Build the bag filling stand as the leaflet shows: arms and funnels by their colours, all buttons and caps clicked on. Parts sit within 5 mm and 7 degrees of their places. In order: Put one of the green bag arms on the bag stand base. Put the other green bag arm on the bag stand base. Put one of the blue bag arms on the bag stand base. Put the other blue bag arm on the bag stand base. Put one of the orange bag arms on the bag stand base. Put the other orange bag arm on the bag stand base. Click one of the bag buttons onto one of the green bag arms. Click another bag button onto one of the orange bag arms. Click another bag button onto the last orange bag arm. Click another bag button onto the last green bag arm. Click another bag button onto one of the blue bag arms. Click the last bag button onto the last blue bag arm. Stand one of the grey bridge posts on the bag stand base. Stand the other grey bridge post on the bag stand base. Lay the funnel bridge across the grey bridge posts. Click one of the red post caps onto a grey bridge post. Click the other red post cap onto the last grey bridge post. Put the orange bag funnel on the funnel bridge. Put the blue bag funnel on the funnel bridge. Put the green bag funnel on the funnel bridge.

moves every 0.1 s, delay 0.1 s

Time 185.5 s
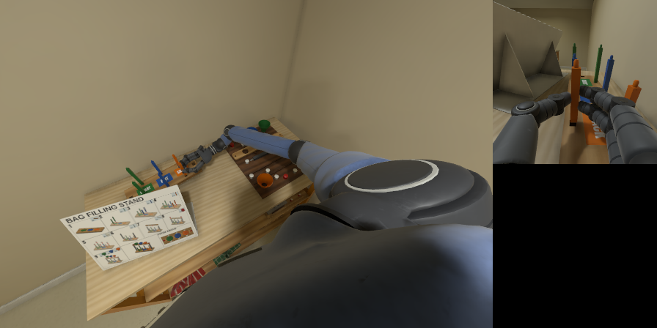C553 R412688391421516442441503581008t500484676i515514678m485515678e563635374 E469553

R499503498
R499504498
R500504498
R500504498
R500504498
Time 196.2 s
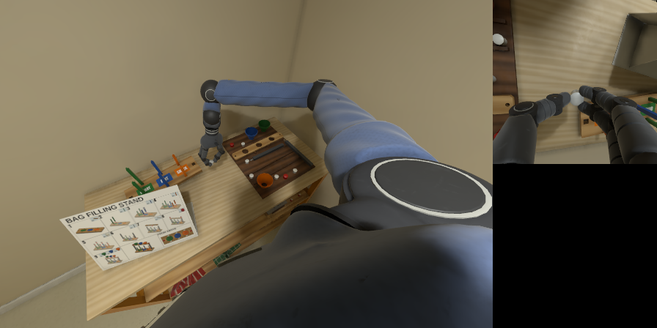C553 R449666389486597483417479448012t500482675i515516678m485516677e567581402 E469553

R441476482499493501500e441484509
R441476481500493501500e440480507
R441476480501493500500e439475505
R442475478501493500500e436475501
R443475477502492499500e436474497
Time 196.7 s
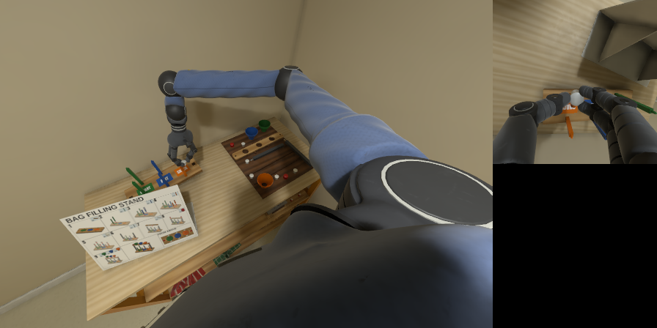C553 R420655381488597481424478439012t500482675i515516678m485516677e540572405 E469553

R443475476503492499500e435468494
R443476474504492498500e431467489
R444476473505492498500e429465484
R444477472506492497500e429462478
R446479472507493497500e430458474
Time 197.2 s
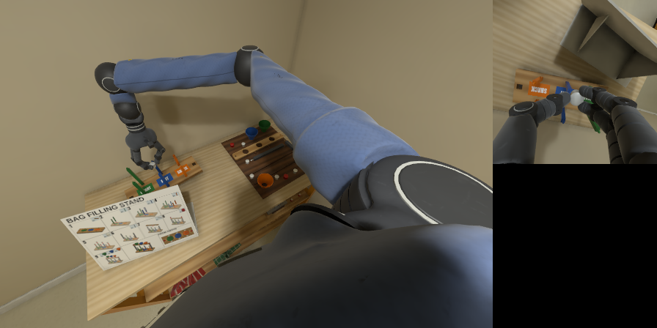C553 R390644369494599485434485427012t500482675i515516678m485516677e504555401 E469553

R450483472508493497500e434447468
R456496475508493497500e439445464
R463514478508494497500e444455461
R476525485506497499500e458471468
R489530493503499500500e475483479
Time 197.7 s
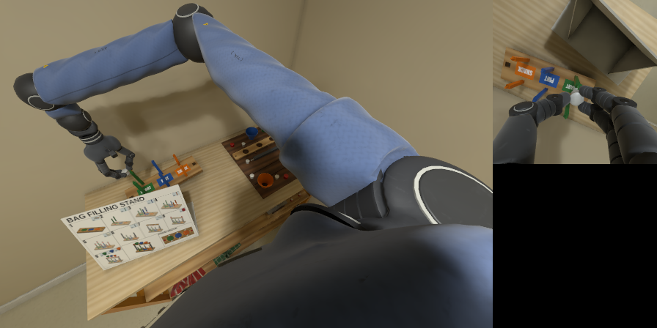C553 R367643357502600498442500418012t500482675i515516678m485516677e470529384 E469553

R499525500e491495492
R502516500
R502507500500500501500
R501504499
hold
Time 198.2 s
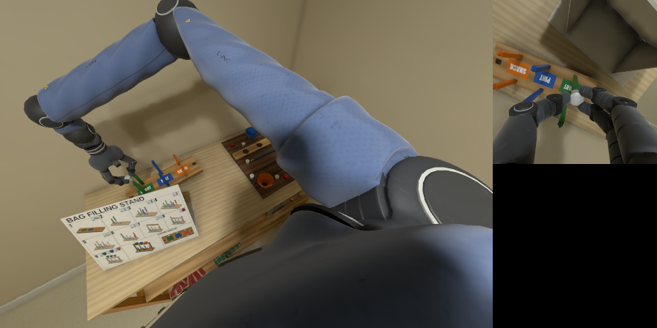C553 R366652357501600500443501418012t500482675i515516677m485516677e463525377 E469553

hold
R500499498
hold
hold
hold
hold
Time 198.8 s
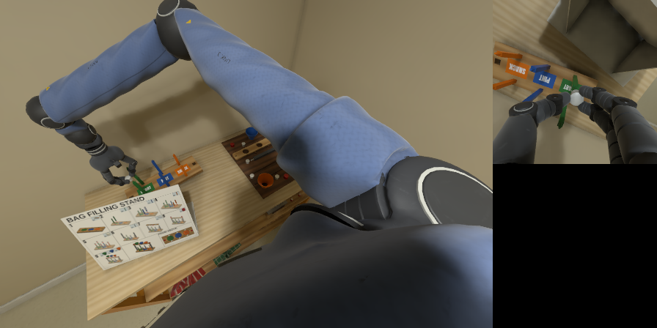C553 R366653357501600500443500418012t500482675i515516677m485516677e463526378 E469553

hold
hold
R501500498500500501500
R503501498499500502500
R505502499498500502500
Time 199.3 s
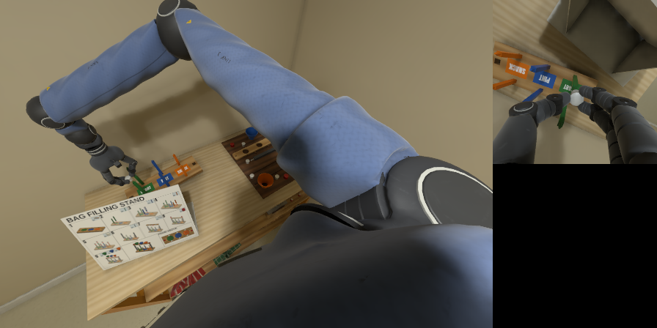C553 R366653356501600500443500418012t500482675i515516677m485516677e464526378 E469553

R505502499497500502500
R503503498498500502500
R501503498
R500504498
R499504498
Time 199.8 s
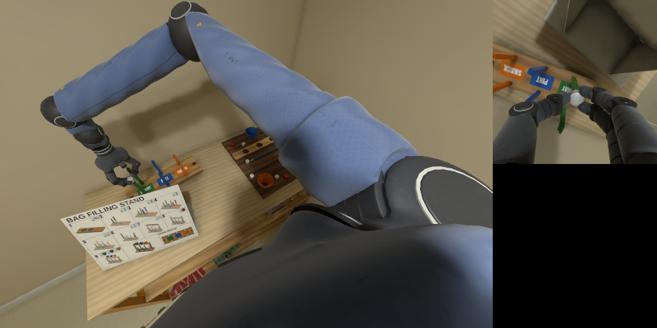C553 R367655356497600496443496418012t500482675i515516677m485516677e468528382 E469553

R499504499
R500504499
R501505499
R500505499
R500504498t500518493i500485494m500485494
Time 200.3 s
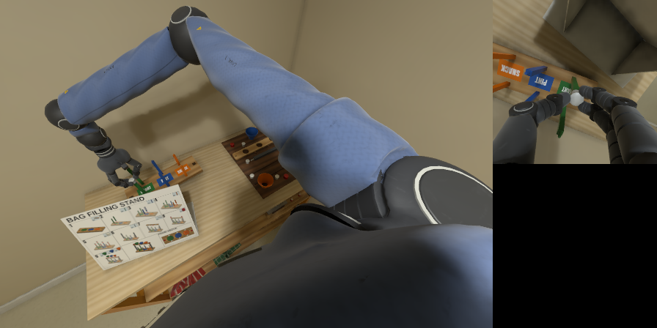C553 R368658356497600497443496418012t500482675i515516677m485516677e468530382 E469553

hold
Rt500519492i500484494m500484494
Rt500521491i500483493m500483493
hold
Rt500515494i500488495m500488495
Rt500504499i500496499m500496499
R499499499t500499500i500501500m500501500
Rt500498500i500502500m500502500
